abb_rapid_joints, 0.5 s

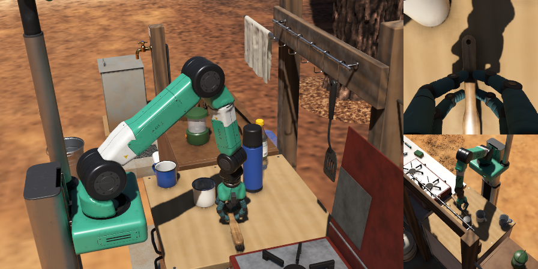R joints -13 51 120 66 13 -44, 469 144 47, 3 21 -98, 99 -14 0, 6, tips 19 -11 144, 18 11 145, -18 14 146, -18 -15 146. Torso joints 977. Camera 89 -1239 1072, 18 88 -45, 97 -23 -5
MoveAbsJ [-12.8,50.9,119.6,66.0,12.6,-44.2], vmax, fine, tool0;
g_MoveTo 5.8;
Set_thumb [18.7,-10.7,144.4];
Set_index [18.4,11.1,144.9];
Set_middle [-18.4,13.5,146.0];
Set_ring [-18.4,-15.4,145.9];
Set_torso [976.8];

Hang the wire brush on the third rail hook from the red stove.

MoveAbsJ [-13.0,43.3,120.9,45.0,16.1,-22.4], vmax, fine, tool0;
g_MoveTo 0.0;
Set_thumb [18.5,7.6,135.3];
Set_index [18.4,-17.1,128.8];
Set_middle [-18.4,-20.8,125.5];
Set_ring [-18.4,18.7,125.9];
